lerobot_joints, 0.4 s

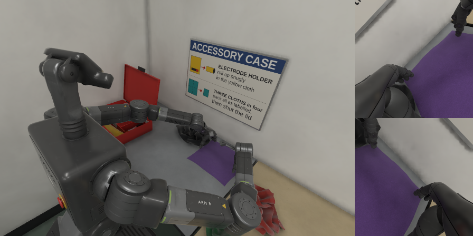R joints 66 46 -64 74 58 -53 20, 636 -309 847, 2 0 -100, 99 14 2, 96, tips 15 -12 123, 21 104 125, 4 107 125, -13 107 122, -28 105 102. L joints 84 -8 -95 42 58 -53 49, 649 -106 857, 1 0 -100, -97 24 -2, 96, tips 15 12 123, 21 -105 124, 4 -106 125, -13 -107 122, -28 -105 102. Torso joints 275. Base. Camera -92 -469 1559, 64 54 -55, 67 -74 5
{"right_j1.pos": 65.7, "right_j2.pos": 45.5, "right_j3.pos": -64.2, "right_j4.pos": 73.9, "right_j5.pos": 58.3, "right_j6.pos": -53.4, "right_j7.pos": 20.0, "right_grip.pos": 100, "right_thumb_x.pos": 14.8, "right_thumb_y.pos": -12.5, "right_thumb_z.pos": 122.8, "right_index_x.pos": 21.3, "right_index_y.pos": 103.7, "right_index_z.pos": 124.9, "right_middle_x.pos": 3.6, "right_middle_y.pos": 106.6, "right_middle_z.pos": 125.4, "right_ring_x.pos": -12.9, "right_ring_y.pos": 107.2, "right_ring_z.pos": 121.7, "right_little_x.pos": -28.4, "right_little_y.pos": 104.7, "right_little_z.pos": 102.1, "left_j1.pos": 84.0, "left_j2.pos": -8.3, "left_j3.pos": -94.7, "left_j4.pos": 42.2, "left_j5.pos": 58.5, "left_j6.pos": -52.5, "left_j7.pos": 48.8, "left_grip.pos": 100, "left_thumb_x.pos": 15.1, "left_thumb_y.pos": 11.9, "left_thumb_z.pos": 123.1, "left_index_x.pos": 21.3, "left_index_y.pos": -105.4, "left_index_z.pos": 124.3, "left_middle_x.pos": 3.6, "left_middle_y.pos": -106.1, "left_middle_z.pos": 125.3, "left_ring_x.pos": -13.0, "left_ring_y.pos": -106.5, "left_ring_z.pos": 122.0, "left_little_x.pos": -28.1, "left_little_y.pos": -104.7, "left_little_z.pos": 102.0, "t1.pos": 274.8, "forward.pos": 0.0, "left.pos": 0.0, "turn_left.pos": 0.0}

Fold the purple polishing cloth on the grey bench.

{"right_j1.pos": 63.7, "right_j2.pos": 43.8, "right_j3.pos": -64.5, "right_j4.pos": 71.2, "right_j5.pos": 56.9, "right_j6.pos": -50.5, "right_j7.pos": 19.7, "right_grip.pos": 100, "right_thumb_x.pos": 14.8, "right_thumb_y.pos": -11.8, "right_thumb_z.pos": 122.6, "right_index_x.pos": 21.4, "right_index_y.pos": 106.3, "right_index_z.pos": 123.9, "right_middle_x.pos": 3.7, "right_middle_y.pos": 106.7, "right_middle_z.pos": 125.4, "right_ring_x.pos": -12.8, "right_ring_y.pos": 107.2, "right_ring_z.pos": 121.7, "right_little_x.pos": -28.3, "right_little_y.pos": 104.9, "right_little_z.pos": 102.2, "left_j1.pos": 79.7, "left_j2.pos": -13.3, "left_j3.pos": -94.7, "left_j4.pos": 32.0, "left_j5.pos": 57.5, "left_j6.pos": -47.7, "left_j7.pos": 45.4, "left_grip.pos": 100, "left_thumb_x.pos": 14.7, "left_thumb_y.pos": 11.5, "left_thumb_z.pos": 123.0, "left_index_x.pos": 21.2, "left_index_y.pos": -105.5, "left_index_z.pos": 124.6, "left_middle_x.pos": 3.6, "left_middle_y.pos": -106.3, "left_middle_z.pos": 125.3, "left_ring_x.pos": -12.9, "left_ring_y.pos": -106.1, "left_ring_z.pos": 122.0, "left_little_x.pos": -28.0, "left_little_y.pos": -104.9, "left_little_z.pos": 102.1, "t1.pos": 274.8, "forward.pos": 0.0, "left.pos": 0.0, "turn_left.pos": 0.0}
